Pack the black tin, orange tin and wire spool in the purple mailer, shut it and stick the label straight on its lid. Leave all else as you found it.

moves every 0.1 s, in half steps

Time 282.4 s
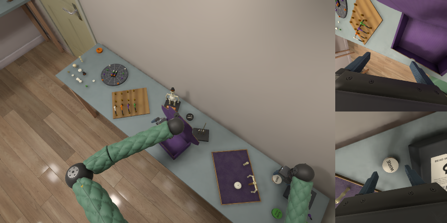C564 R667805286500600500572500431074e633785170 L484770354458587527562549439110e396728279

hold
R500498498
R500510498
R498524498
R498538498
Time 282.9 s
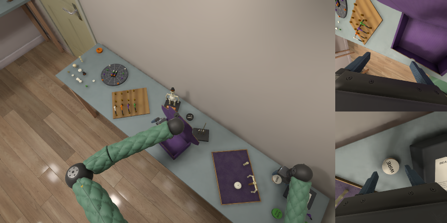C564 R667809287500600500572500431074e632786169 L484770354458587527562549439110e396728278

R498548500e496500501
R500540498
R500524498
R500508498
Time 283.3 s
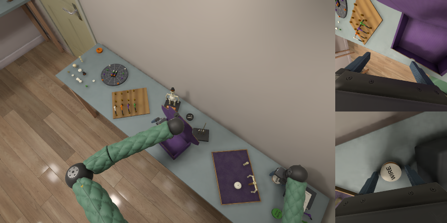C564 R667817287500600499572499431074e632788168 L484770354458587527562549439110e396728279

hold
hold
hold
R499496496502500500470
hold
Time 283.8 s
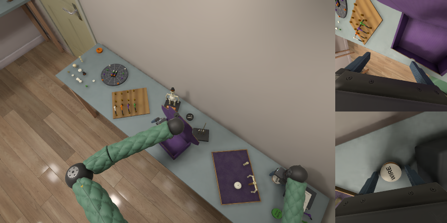C564 R667817287500600500572500431074e631788167 L484770354458587527562549439110e396728278

hold
hold
hold
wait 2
R500484498500500500490 L503502494499500496500
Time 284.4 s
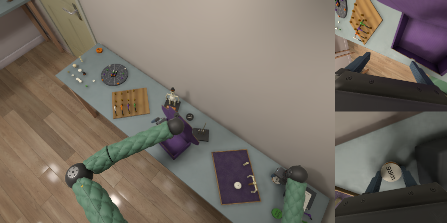C564 R667817287500600500572500431052e631788167 L484770354458587527562549439110e396728278

R500468498 L511508489495500493500
R496442497502500500500 L518520484490498483500
R493422495504500498500 L526532479485498476500
R483408490509502491500 L535542471480498468500
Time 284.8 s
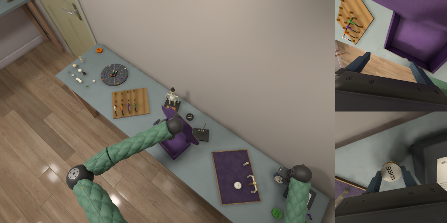C564 R667808287501600501572500431052e633786168 L488774352466591522567540437110e396732277

R470408484516502484500 L540546469477498463500e503534490
R450422474522504479500 L538544469479498464500
R435438466525504475500 L533536474482500470500
R429456463525504475500 L526524481487500477500
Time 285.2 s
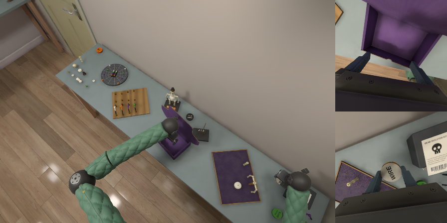C564 R656789282517597517570500429052e631793161 L497785345493600505574508434110e396742273

R429470465522504479500 L517514488492500485500
R444482473514504486500 L509506493495500493500
R465490480509502493500 L501500496
R482494488
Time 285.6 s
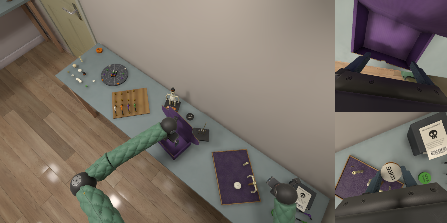C564 R644785276529592528569500427052e627801154 L499788344500600500575501433110e396744271

R495496495502500498500
hold
hold
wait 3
L498496498
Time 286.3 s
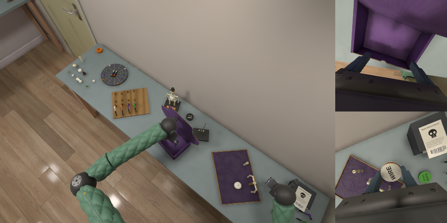C564 R644784276530591528569500427052e626801153 L499788344499600500575501433110e396745271

hold
hold
hold
R499494496 L499494496
R499488496e503484506 L499486496e505484507
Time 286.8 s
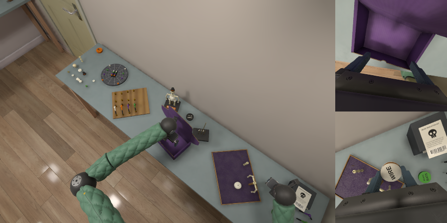C564 R644784276530591528569500427052e627801153 L498787344499600500575501433110e396745271

R500476498e503472506 L499476496e505472507
R500464498e499462508 L499464496e505462507
R498458496e497458508 L499458496e505456507
R498450496e499452510 L500448498e505450509
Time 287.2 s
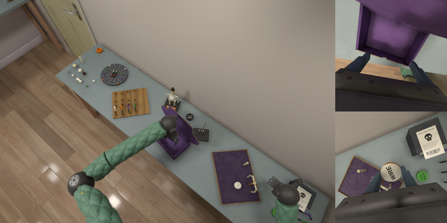C564 R644778276530591528569500427052e627795153 L498781344499600500575501433110e396738271

R500444498e502450512 L500444498e505448511
R500448498e500452512 L499450496e505450509
R500452498e499454510 L499452496e505452509
R499458496e499456508 L499456496e505454509
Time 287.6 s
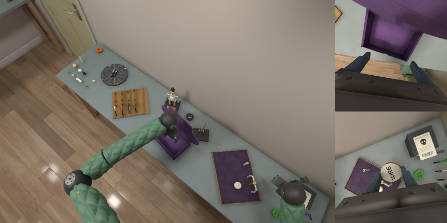C564 R644767276530591528569500427052e627785154 L498770344499600500575501434110e396729271

R499456496e499456508 L499456496e505454509
R499458496e497456508 L499458496e505454507
R500456498e497454508 L500456498e505452509
R500456498e499454508 L499456496e505452509
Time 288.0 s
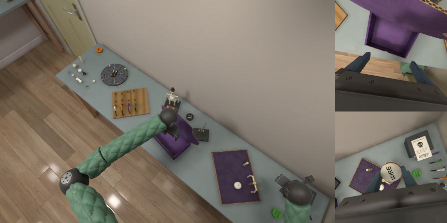C564 R644758276530591528569500427052e627776154 L498762344499600500575501433110e396720271

R500454498e499452510 L499452496e505450509
R499456496e499454508 L499454496e505452509
R499456496e499456508 L499456496e505452509
R499458496e497456508 L499458496e505452509
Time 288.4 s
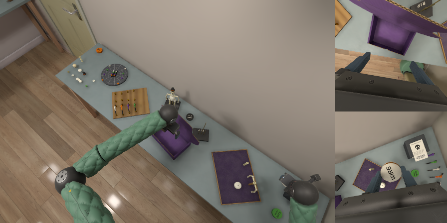C564 R644748276530591528569500427052e627767154 L498751344499600500575501433110e396711271

R499456496e497454508 L500458498e505452509
R499456496e499454508 L500456498e505452509
R500454498e499452510 L499452496e505450509
R500456498e499452508 L499454496e505450509
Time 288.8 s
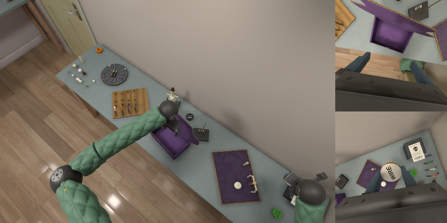C564 R644739276530591528569500427052e627758153 L498742344499600500575501433110e396702271

R499462496e497456506 L499464496e505452509
R499472496e497464504 L499472496e505458509
R499484496e497478506 L499484496e505474509
Le505490509
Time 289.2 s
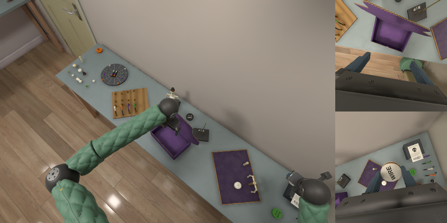C564 R644734276530591528569500427052e627751153 L498738344499600500575501433110e396695271

hold
hold
hold
hold
hold
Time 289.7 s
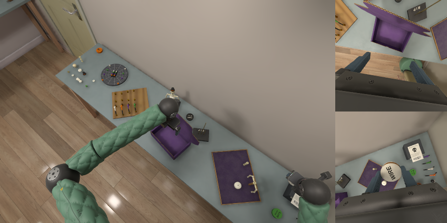C564 R644734276530591528569500427052e627751153 L499738344499600500575501433110e396695271

L499494496 B500502500
B500505501
B500507501
B501508501
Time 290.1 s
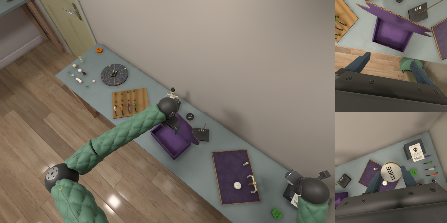C564 R643734277530591528569500428052e626751154 L497737345499600500575501434110e394695272

B501511501
B501513502
B501515502
B501518502
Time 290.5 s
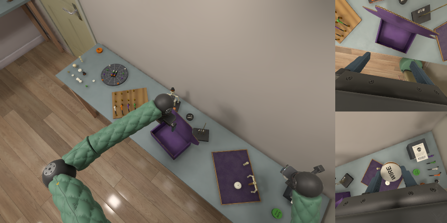C564 R639734283529591529569500428052e623751160 L493738350499600500575501434110e391695276

B501520502
B501521503
B502524503
B502527503
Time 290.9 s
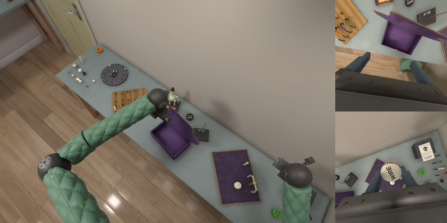C564 R632734291529591529570500428052e617751168 L486738357499600500576501435110e384695283

B501528504
B501529504
B502531504
B502532504
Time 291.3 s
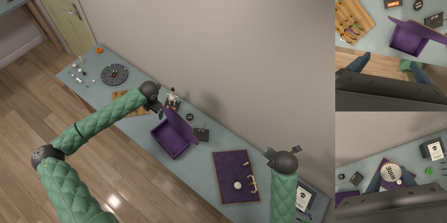C564 R622734303529591529571500429052e609751180 L476738368499600500576501435110e375695292

B502534505
B502536504
B502537504
B502538505
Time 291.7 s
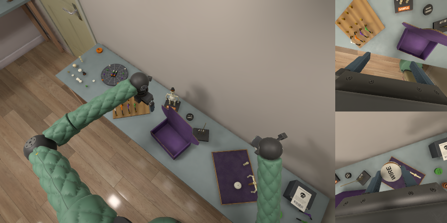C564 R611734317529591529572500430052e599751194 L464738380499600500577501436110e364695303

B503539506
B503540505
B502541505
B502542505
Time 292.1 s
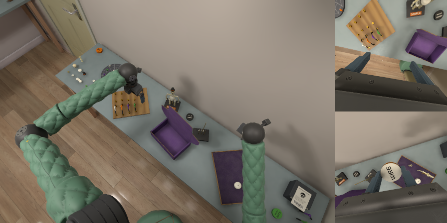C564 R598734333528591530573500431052e588751209 L449738394499600500578501438110e351695315

B503543506
B503544506
B502544505
B502545505
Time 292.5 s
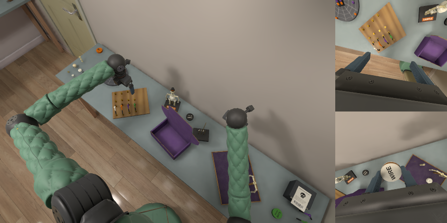C564 R583734351528591530574500433052e575751227 L434738408499600500579501439110e336695328

B503544506
B503546506
B503545506
B503545506
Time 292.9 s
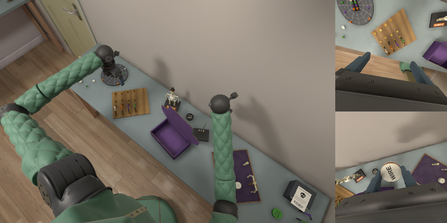C564 R568734368527591531575500434052e562751244 L417738423499600500580501440110e321695341

B502544506
B502545505
B503544505
B503545506
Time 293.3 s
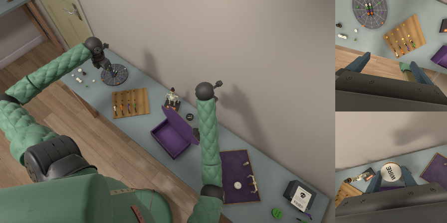C564 R554734383527591531576500435052e549751261 L403737435499600500581501442110e307695353

B502543506
B502543505
B503542505
B503541505
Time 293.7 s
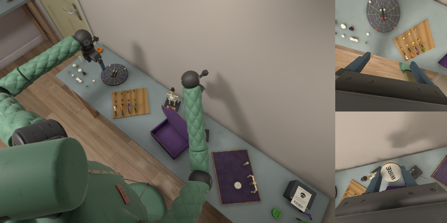C564 R537734401526591532577500436052e536751277 L385738451499600500582501443110e292695365

B502539505
B502538505
B502538505
B502536505
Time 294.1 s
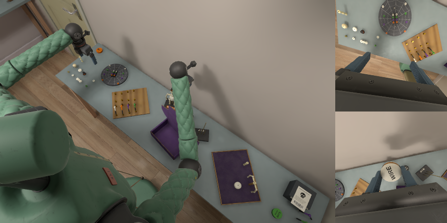C564 R523734415525591532578500438052e524751291 L370737463499600500583501444110e278695376

B502534504
B502533504
B502532504
B502530504
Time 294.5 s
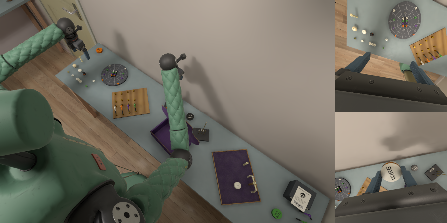C564 R511734427525591532579500439052e513751303 L357738473499600500584501446110e267695385

B502528504
B501526504
B501524503
B502522502
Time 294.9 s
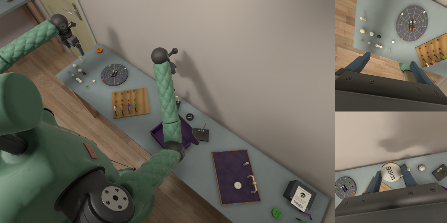C564 R501734437525591533580500439052e505751313 L347738481499600500584501446110e257695392

B501520502
B501518503
B501517502
B501514502
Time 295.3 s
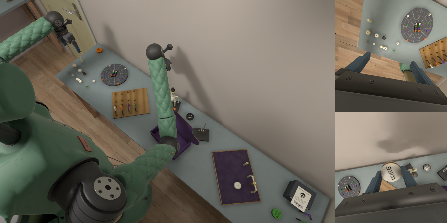C564 R494734443525591533580500440052e499751319 L340738486499600500585501447110e251695397

B501512501
B501509501
B500507501
B500505501
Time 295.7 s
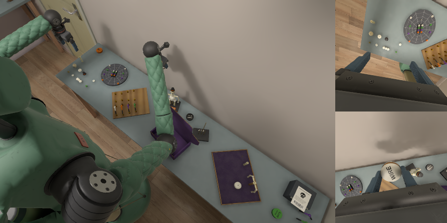C564 R491734447524591533580500440052e496751323 L336738489499600500585501447110e247695399

hold
hold
hold
hold
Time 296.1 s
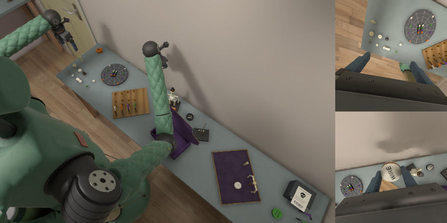C564 R490734447524591533580500440052e495751323 L335738489499600500585501447110e247695399

Re525482509
Re559466505
Re573456505
Re569452505
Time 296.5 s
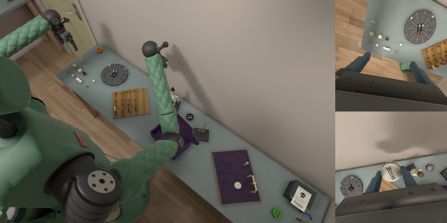C564 R490734447525591533580500440052e506746322 L335738489499600500585501447110e247695400

Re569448505
Re565446508
R499496496e564442510
Re558440511
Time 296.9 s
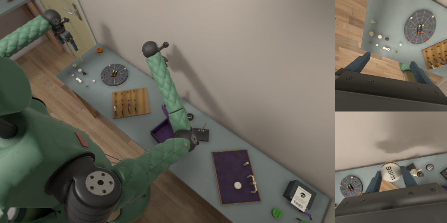C564 R490734447525591533580500440052e522735322 L335738489499600500585501447110e247695399

Re556436511
Re554434511
Re550432514 L499496496
Re546428514
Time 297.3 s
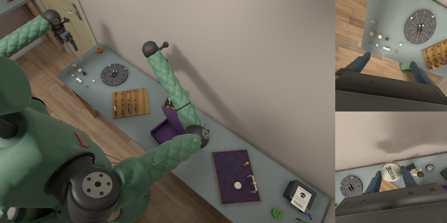C564 R490734447525591533580500440052e535721322 L335738489499600500585501447110e247695399

Re542426515
Re538424517
Re534426518
Re531422520
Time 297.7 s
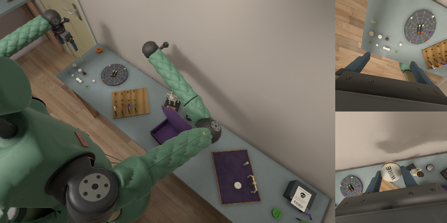C564 R490734447525591533580500440052e545704324 L335738489499600500585501447110e247695399

Re525422521
Re523418521
Re517420522
Re511420525
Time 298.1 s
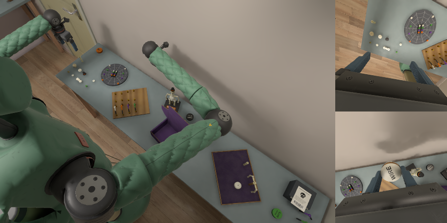C564 R490734447525591533580500440052e551687326 L335738489499600500585501447110e247695399

R499496496e509414525
Re505414526
Re499428524
hold
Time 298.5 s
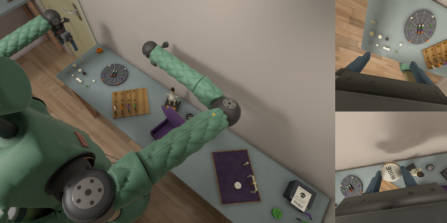C564 R490734447525591533580500440052e554668330 L335738489499600500585501447110e247695399

hold
hold
R501498494
R496502482498496500500
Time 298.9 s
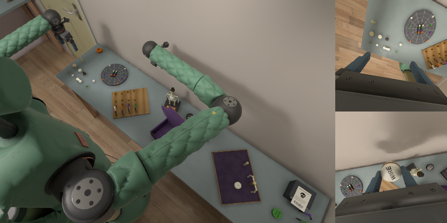C564 R490734447524591533580500440052e554667329 L335738489499600500585501447110e247695399

R492508467498492500500
R485518441496486501500e510508483
R478528418492480501500e517506474
R473536397490476499500e522514463
